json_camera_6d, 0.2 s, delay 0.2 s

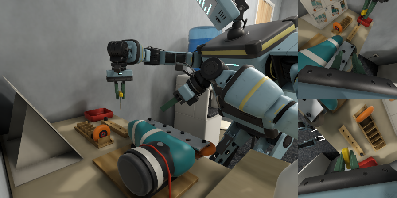R -131 -12 791, 0 97 26, -95 8 -30, 15. L 64 27 636, -68 54 50, 44 -24 86, 31. Base. Camera 357, 1 -97 -25
{"right": {"position": [-0.131, -0.012, 0.791], "rotation": [0.311, 0.243, -0.919, -0.950, 0.080, -0.301], "gripper": 0.015}, "left": {"position": [0.064, 0.027, 0.636], "rotation": [-0.587, -0.806, 0.081, 0.444, -0.237, 0.864], "gripper": 0.031}, "base": [0.000, 0.000, 0.000]}

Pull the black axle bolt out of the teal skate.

{"right": {"position": [-0.186, -0.003, 0.837], "rotation": [-0.436, 0.230, -0.870, -0.900, -0.118, 0.419], "gripper": 0.000}, "left": {"position": [0.041, 0.025, 0.681], "rotation": [-0.678, -0.735, 0.025, 0.298, -0.244, 0.923], "gripper": 0.031}, "base": [0.000, 0.000, 0.000]}
